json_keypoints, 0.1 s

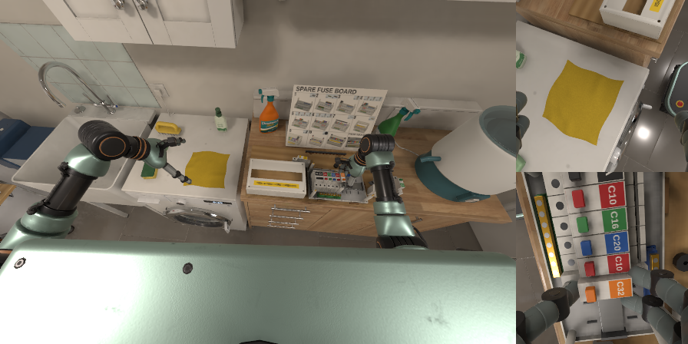R 470 -361 94, 1 0 -100, 99 -14 1, 37, tips 0 -26 145, 12 31 147, -12 24 146. L 438 270 257, 35 -32 -88, -92 -32 -25, 126, tips 0 75 145, 12 -74 147, -12 -74 147. Base. Camera 119 2 760, 49 1 -87, 3 -100 0
{"right": {"points": [468.9, -361.3, 213.9, 441.7, -357.3, 93.6, 497.9, -365.0, 94.1], "thumb": [0.0, -26.4, 145.4], "index": [11.5, 30.9, 146.7], "middle": [-11.5, 24.0, 146.0]}, "left": {"points": [396.0, 308.8, 362.4, 370.9, 246.8, 238.8, 504.7, 293.1, 274.9], "thumb": [0.0, 75.1, 145.5], "index": [11.5, -74.1, 146.5], "middle": [-11.5, -74.1, 146.5]}, "base": [0.0, 0.0, 0.000]}

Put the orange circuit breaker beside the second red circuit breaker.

{"right": {"points": [468.6, -361.1, 199.4, 449.0, -358.2, 79.1, 490.7, -364.0, 79.6], "thumb": [0.0, -21.4, 144.3], "index": [11.5, 22.0, 144.8], "middle": [-11.5, 25.2, 146.2]}, "left": {"points": [395.9, 308.6, 362.4, 370.9, 246.7, 238.7, 504.7, 292.9, 274.8]}, "base": [-0.1, 0.0, -0.001]}
